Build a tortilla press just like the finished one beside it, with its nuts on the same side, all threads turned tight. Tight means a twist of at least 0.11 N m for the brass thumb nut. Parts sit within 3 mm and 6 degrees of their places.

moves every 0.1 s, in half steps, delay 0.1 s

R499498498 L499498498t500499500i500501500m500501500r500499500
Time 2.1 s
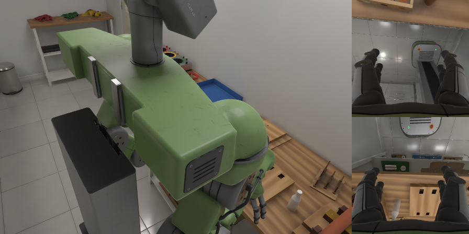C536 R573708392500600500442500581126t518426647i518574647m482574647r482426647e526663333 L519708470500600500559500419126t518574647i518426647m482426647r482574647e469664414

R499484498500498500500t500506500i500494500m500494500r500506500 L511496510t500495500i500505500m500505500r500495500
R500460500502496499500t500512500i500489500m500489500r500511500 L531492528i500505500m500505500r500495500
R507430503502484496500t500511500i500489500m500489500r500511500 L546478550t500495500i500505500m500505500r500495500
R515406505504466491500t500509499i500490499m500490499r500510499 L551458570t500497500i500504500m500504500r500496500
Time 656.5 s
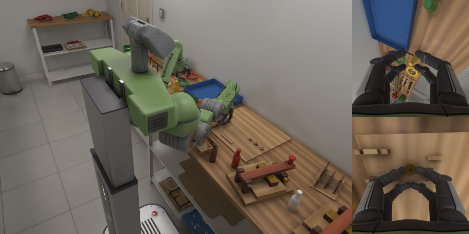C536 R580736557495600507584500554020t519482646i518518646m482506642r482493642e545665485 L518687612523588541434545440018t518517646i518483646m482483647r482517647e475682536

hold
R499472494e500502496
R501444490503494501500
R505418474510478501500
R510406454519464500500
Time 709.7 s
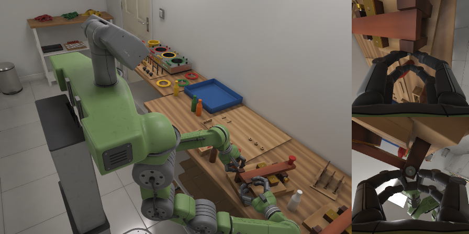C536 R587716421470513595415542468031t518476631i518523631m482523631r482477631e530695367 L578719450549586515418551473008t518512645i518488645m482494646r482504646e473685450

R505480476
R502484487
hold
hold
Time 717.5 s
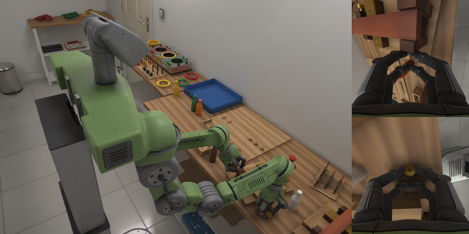C536 R606738405502600492404499472020t518481646i518517646m482506642r482493642e533693386 L578719450549586515418551473008t518512645i518488645m482494645r482504645e473684450

R494432501514496503500
R488420500527492507500
R483426499544488511500
R478440499555486514500
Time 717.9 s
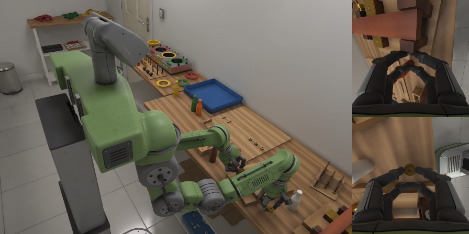C536 R604724406499600506405501468020t518481646i518517646m482506642r482493642e534686382 L578719450549586515418551473008t518512645i518488645m482494645r482504645e473684450

R479456501559484514500
R478466502561484513500
R479472503562484510500
R477478504563486509500
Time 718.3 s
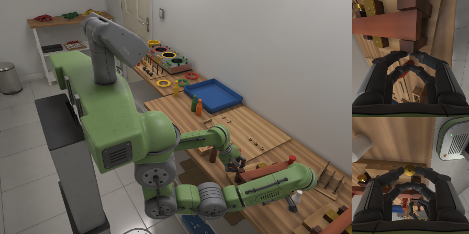C536 R600715407487588546409508459020t518481646i518517646m482506642r482493642e534682372 L578719450549586515418551473008t518512645i518488645m482494645r482504645e473684450

R477482504564488506500
R475486505563490504500
R475492508563490504500
R476496510563490504500
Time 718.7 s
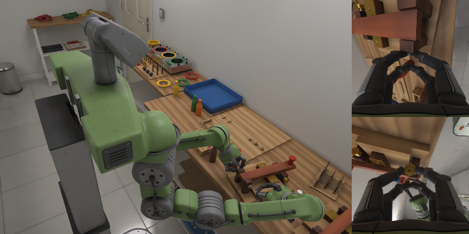C536 R595711409478557579412524458020t518481646i518517646m482506642r482493642e532685366 L578719450549586515418551473008t518512645i518488645m482494645r482504645e473684450

R475498513562494503500
R474504515558496500500
R478510518545498501500
R482510517529498501500
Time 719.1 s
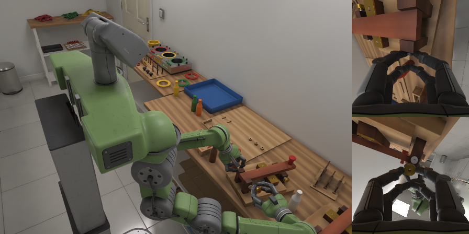C536 R590711413474515595414540470020t518481646i518517646m482506642r482493642e530690364 L578719450549586515418551473008t518512645i518488645m482494645r482504645e473684450

R488506512514500501500
hold
hold
Re513464499
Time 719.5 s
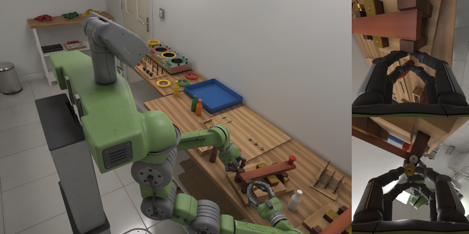C536 R589712414474509596413542472020t518481646i518517646m482506642r482493642e530692365 L578719450549586515418551473008t518512645i518488645m482494645r482504645e473684450

Re513464499
Re513464499
Re513464499
Re513464499
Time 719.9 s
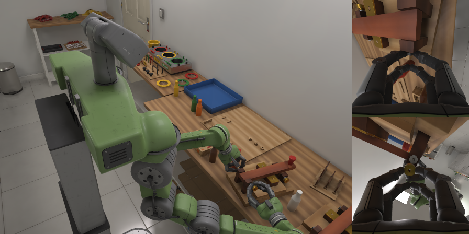C536 R589712414474509596413542472020t518481646i518517646m482506642r482493642e530692365 L578719450549586515418551473008t518512645i518488645m482494645r482504645e473684450

hold
hold
R496506505499498498500 L497500499
R493516509496498498500 L497502499
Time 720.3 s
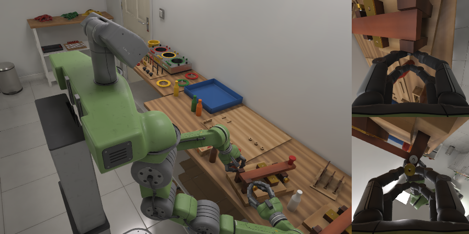C536 R589712414474509596413542472020t518481646i518517646m482506642r482493642e530692365 L578719450549586515418551473008t518512645i518488645m482494645r482504645e473684450

R492518510495500499500
R493512509
R493508509497500499500
R495504508499500498500
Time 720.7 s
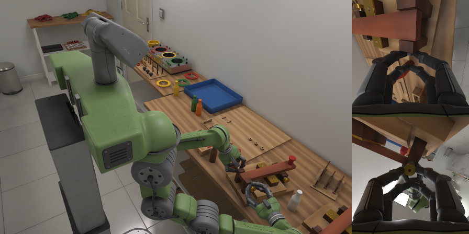C536 R588715416473512596414542471020t518481646i518517646m482506642r482493642e529693366 L578719450549586515418551473008t518512645i518488645m482494645r482504645e473684450

R496502505
R496500505
R496500505
R496502505
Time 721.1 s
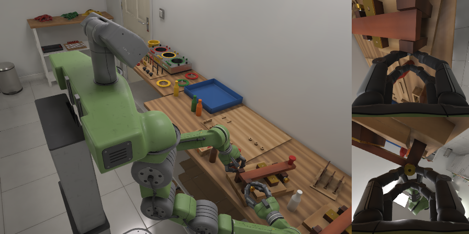C536 R588716417473512596414542471020t518481646i518517646m482506642r482493642e529694366 L578719450549586515418551473008t518512645i518488645m482494645r482504645e473684450

R495502503502500492500
R493500504505500485500
R493498504504500484500
R493498504503500489500
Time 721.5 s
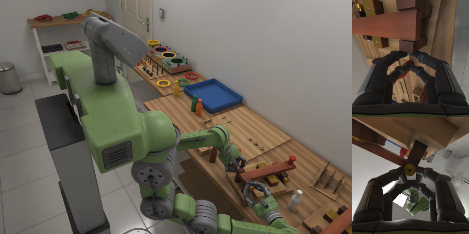C536 R587717418474512596418550472020t518481646i518517646m482506642r482493642e527695366 L578719450549586515418551473008t518512645i518488645m482494645r482504645e473684450

R496498505498500504500
R499496505493500520500
R501496506492500526500
R500496504494500522500
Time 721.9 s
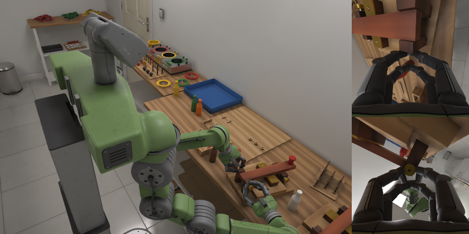C536 R587716419473513596414542470020t518481646i518517646m482506642r482493642e528694367 L578719450549586515418551473008t518512645i518488645m482494645r482504645e473684450

R498498504499500503500
R492500502506500483500
R492500502508500474500
R492500502508500474500
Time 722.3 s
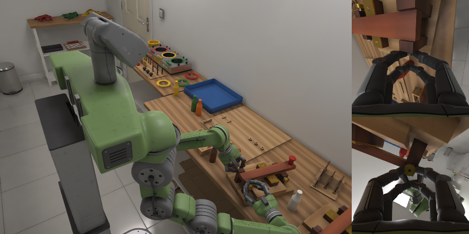C536 R587716419474512596416546471020t518481646i518517646m482506642r482493642e527695367 L578719450549586516418551473008t518512645i518488645m482494645r482504645e473684450

hold
hold
R497500502502500499500
hold
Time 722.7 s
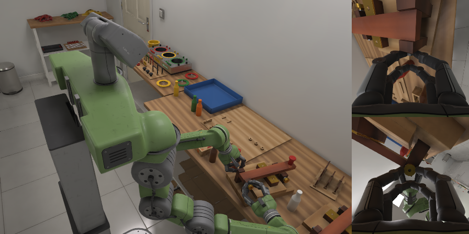C536 R586717419475512596419552472020t519481646i518517646m482506642r482493642e526696367 L578719450549586516418551473008t518512645i518488645m482494645r482504645e473684450

hold
Rt500508498i500488496m500497499r500502499
Rt500503500i500496499m500499500r500501500
Rt500499500i500501500m500501500r500499500
Rm500501500r500499500
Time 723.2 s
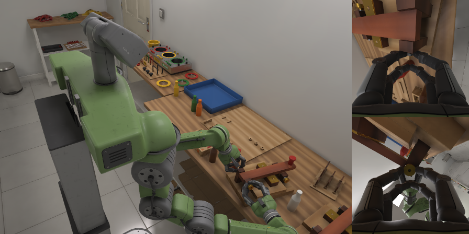C536 R586717419475512596420553472021t519480646i518517646m482507642r482493642e526696367 L578719450549586516418551473008t518512645i518488645m482494645r482504645e473684450

Rt500498499i500502500m500502500r500498500
Rt500498500i500502500m500503500r500497500
Rt500497500i500503500m500503500r500497500
Rt500498500m500506501r500494501
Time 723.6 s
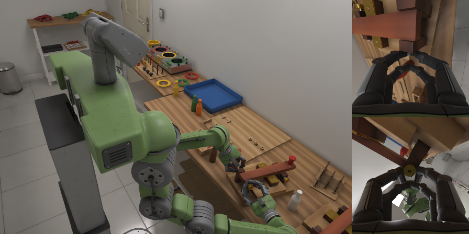C536 R586717420475512596420553472026t519478646i518520646m482509642r482491642e526696367 L578719450549586515418551473008t518512645i518488645m482494645r482504645e473684450

Rt500499500i500502500m500510503r500491503
Ri500502500m500510503r500490503
Rm500508503r500492503
Rm500505502r500494502
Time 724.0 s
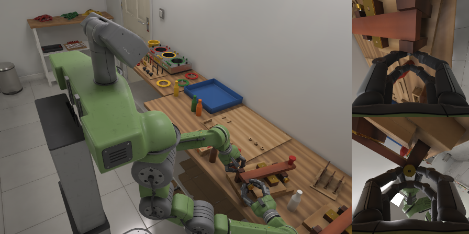C536 R586717420475512596420553472030t519477646i518523646m482520645r482480645e526696367 L578719450549586515418551473008t518512645i518488645m482494645r482504645e473684450

Rm500503501
Rm500502500
hold
R497498502499500498500
R495496503492506491500t500503500i500495499m500495499r500506499
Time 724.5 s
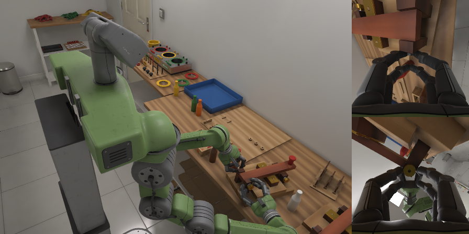C536 R586717420475512596420553472031t519476646i518523646m482523646r482477646e526696367 L578719450549586515418551473008t518512645i518488645m482494645r482504645e473684450

R492496502484514481500t500501500i500500501m500500501r500499500
R490496503477522474500t500503500i500494499m500494499r500506499
R490496503478526471500t500499501i500502501m500502501r500497501
R494496501486520473500m500502500
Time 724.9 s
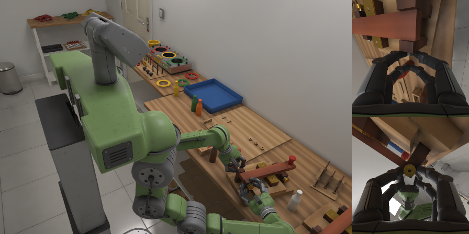C536 R586717420489527596425561474025t519479646i518520646m482520646r482480646e514700368 L578719450549586515418551473008t518512645i518488645m482494645r482504645e473684450

R496498500495510480500t500502500i500499500m500499500r500501500
R496500500498504489500t500505500i500495500m500495500r500505500
Rt500505500i500495500m500495500e497520499 Le500498500
R498498501499500503500t500501500i500499500m500499500r500502500
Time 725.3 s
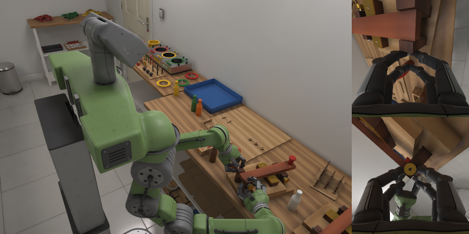C536 R585717420500532595431568477023t519480647i518520647m482518646r482481647e509705368 L578719450549586515418551473008t518512645i518488645m482494645r482504645e473684450

R498496501497500511500t500505498i500493498m500495498r500506498
R503492505486500548500t500511496i500485494m500488495r500513495
R512490509473500588500t500514494i500480491m500483492r500517492
R520492509464500608500i500481492m500487494r500513494
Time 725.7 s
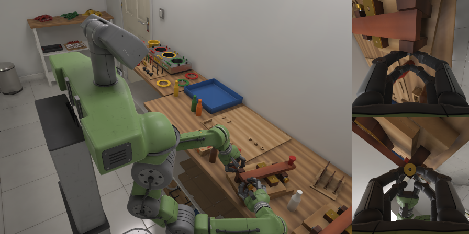C536 R586716421487539591412539472020t519482646i518518646m482507642r482493642e518701369 L578719450549586515418551473008t518512645i518488645m482494645r482504645e473684450

R521496508462500611500t500515494i500480492m500491497r500509496
R518500508464500608500t500512496i500483494m500495499r500505499
R516504507465500602500t500508498i500489497m500499501r500501501
R510504506474500574500t500503499i500495499m500500499r500501500
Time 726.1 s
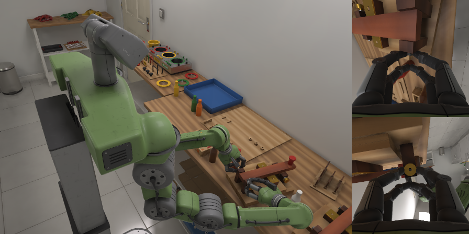C536 R590716422458539582410467470020t518482646i518518646m482506642r482494643e542682371 L578719450549586515418551473008t518512645i518488645m482494645r482504645e473684450

R502500503487502536500t500500499i500500499m500500499r500500499
R490498499505502481500t500499500i500500499m500501499r500500499
R483492494521500429500t500498500i500501499m500501499r500498499
R474492492532500402500t500498500i500501500m500502500r500498500
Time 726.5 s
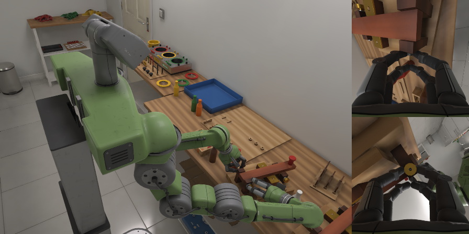C536 R590716422454538580414457472024t518481646i518520646m482508642r482493642e539684371 L578719450549586515418551473008t518512645i518488645m482494645r482504645e473684450

R473496490536500392500t500497500i500502500m500503500r500497500
R474502492537500390500
R477508493538500389500t500499500i500501500m500505502r500495502
R484508496528500411500t500504500i500496500m500505504r500494504e419540497
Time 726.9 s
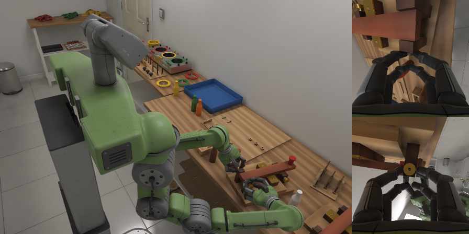C536 R586716421487540591412538471029t518477646i518522646m482511642r482490642e515702368 L578719450549586515418551473008t518512645i518488645m482494645r482504645e473684450

R489504497516500449500m500504504e455514499
R495502499508500479500t500505500e484504500
R497502499502500496500t500501500i500499500m500502501
R502496503491500531500t500504498i500494498m500496498r500505498
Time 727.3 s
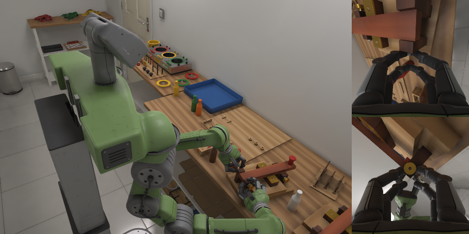C536 R585717420500531595430568477023t518481647i518519646m482515646r482485646e509704368 L578719450549586515418551473008t518512645i518488645m482494645r482504645e473684450

R510492508477500574500t500508497i500489496m500490496r500511496
R517492509468500603500t500511496i500486495m500486495r500514495
R521496508463500610500r500510496 L498500501
R521500508462500609500t500512496i500486495m500492497r500508497
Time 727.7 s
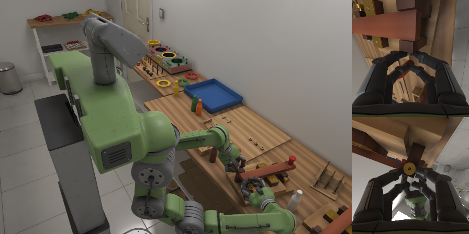C536 R588715421474541587405505469020t518481646i518517645m482507643r482494643e527693369 L578719450549586515418551473008t518512645i518488645m482494645r482504645e473684450

R518506508463500606500t501513495i500483494m500492496r500509496
R511506507469500588500t501513495i500482493m500491496
R504504502481500553500
R498502501490500522500
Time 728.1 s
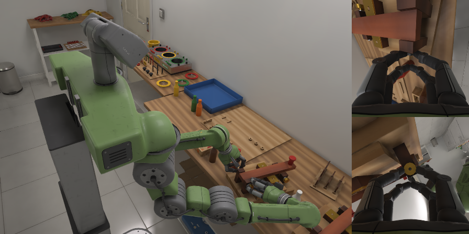C536 R591716422450536579420446474019t518482646i518518646m482506643r482495643e547676372 L578719450549586515418551473008t518512645i518488645m482494645r482504645e473684450

hold
hold
hold
hold
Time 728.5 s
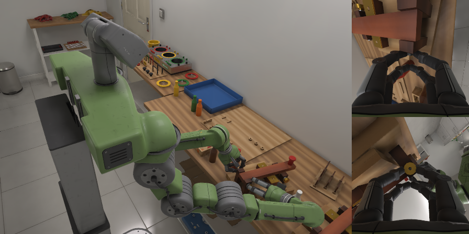C536 R591716422448535578423441475019t518482646i518518646m482506643r482495643e548676372 L578719450549586515418551473008t518512645i518488645m482494645r482504645e473684450

R496502500502502499500t500507498i500489497m500495498r500505498
R492502498505502492500t500501500i500499500m500499500r500501500
R485500495516500456500t500499500i500501500m500501500r500499500
R480496493529500415500t500498500i500501500m500502500r500498500
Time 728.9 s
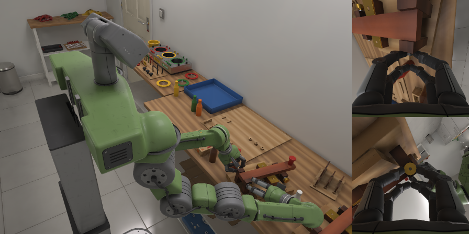C536 R590716422453537580416453473023t518481646i518520647m482507643r482494644e543680371 L578719450549586515418551473008t518512645i518488645m482494645r482504645e473684450

R474496492535500395500t500498500i500501500m500502500r500498500
R473494493537500390500t500497500i500502500m500503500r500497500
R475500494537500387500t500497500i500503500m500503500r500497500
R478506494535500391500t500499500i500498500m500506503r500493503
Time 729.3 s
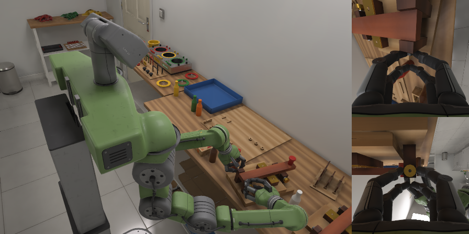C536 R586716421486540591411534471028t518478646i518522647m482510643r482491643e519699369 L578719450549586515418551473008t518512645i518488645m482494645r482504645e473684450

R485506498526500422500t500499500i500495500
R490504499515500459500
Rt501500500i500499500
R498498501500500504500t500505499i500495498m500495498r500505498
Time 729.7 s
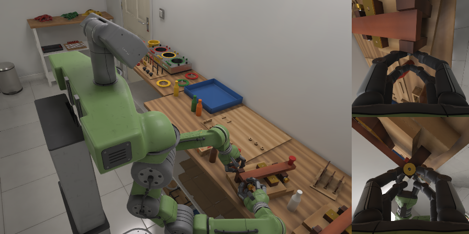C536 R585717420499531595430568477025t518477646i518518647m482515646r482485646e509705368 L578719450549586515418551473008t518512645i518488645m482494645r482504645e473684450

R505494504486500543500t500510497i500489495m500488495r500512495
R513490506474500585500t500514495i500482492m500482492r500519492
R518490508466500607500i500483493
R521494508463498610500i500482493m500489495
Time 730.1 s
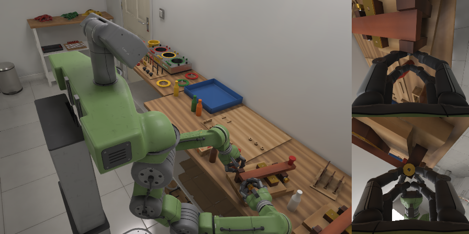C536 R586716421484539591409531471020t518480646i518516645m482506643r482494643e523697369 L578719450549586515418551473008t518512645i518488645m482494645r482504645e473684450

R520500507462498609500t500512496
R517504506464500603500t500511497i500484494m500490496r500509496
R510506506473500576500t500505498i500492497m500496498r500504498
R503504501485500541500t500499500i500499500m500501500r500500499
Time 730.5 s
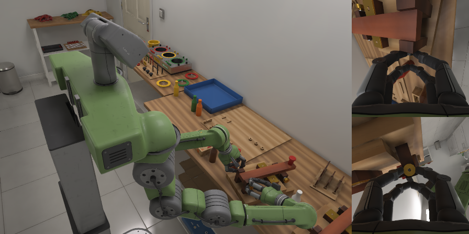C536 R590716422453536580416453472020t518481646i518517646m482506643r482494643e545679371 L578719450549586515418551473008t518512645i518488645m482494645r482504645e473684450

R492500498502502487500t500498500i500501500r500499500
R484494496519502435500t500498500m500502500r500499500
R475492494530502403500t500497500i500501499m500502500r500498500
R473494493535500391500i500501499m500502500r500498500
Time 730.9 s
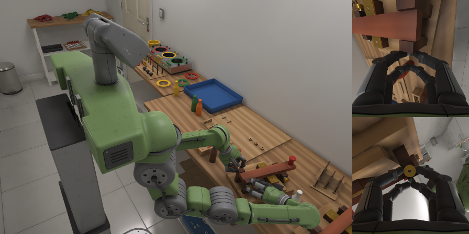C536 R589716422461540583409472470025t518478646i518519646m482508643r482493643e533689370 L578719450549586515418551473008t518512645i518488645m482494645r482504645e473684450

R473502493537500387500
R477506493537500387500i500502500m500507501r500493501
R483508494531500407500t500504501i500498501m500506503r500493503
R489504497518500445500t500508501m500505503r500494503
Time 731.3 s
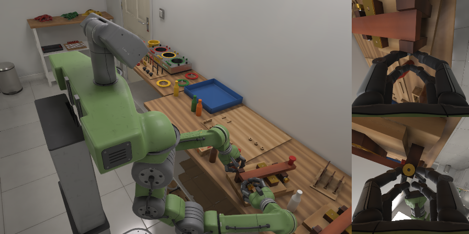C536 R586717420494536593420554474028t518477646i518520645m482512644r482488644e512704368 L578719450549586515418551473008t518512645i518488645m482494645r482504645e473684450

R493502500509500476500t500503501
R496500500i500499500m500501501
R502496503492500526500t500504498i500492498m500493498r500507498
R509490507477500572500t500511495i500485494m500486494r500514494
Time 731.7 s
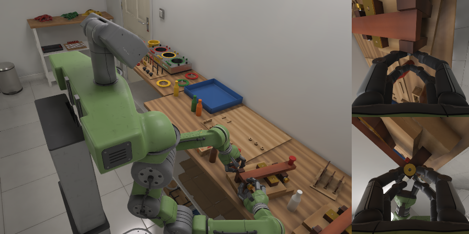C536 R585717420497533594426562476023t518480647i518518646m482515646r482485646e511705368 L578719450549586515418551473008t518512645i518488645m482494645r482504645e473684450

R516490507467500601500t500514494i500481492m500482492r500518492
R521494508463500610500r500512494
R521498508463500610500t500514495i500481493m500490496r500510496
R518502508466500607500
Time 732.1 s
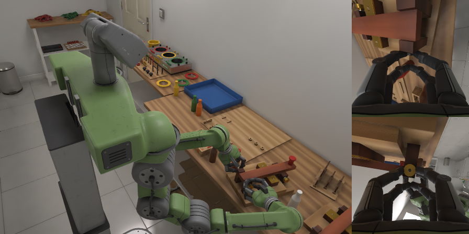C536 R589716422466541585406486469020t518482646i518517646m482506642r482494642e533691370 L578719450549586515418551473008t518512645i518488645m482494645r482504645e473684450

R513504506470500590500t500508498i500488496m500494498r500506498
R504502502480500556500t500501499i500497499m500499499r500501499
R496500500494500510500t500499500i500500499m500501500r500499500
R486496497514500452500t500498500i500501500m500501500r500498500
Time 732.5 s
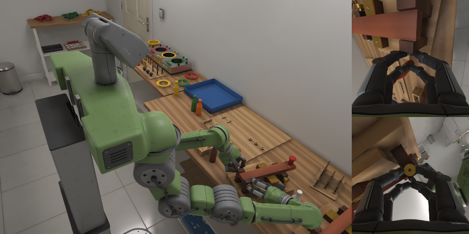C536 R591717422449534579421444474022t518481646i518518646m482507643r482493643e546679371 L578719450549586515418551473008t518512645i518488645m482494645r482504645e473684450

R480494493527502412500t500498500i500502500m500502500r500498500
R474494492534502396500t500497500i500502500m500503500r500498500
R473498493537500390500r500498500
R475504494537500387500
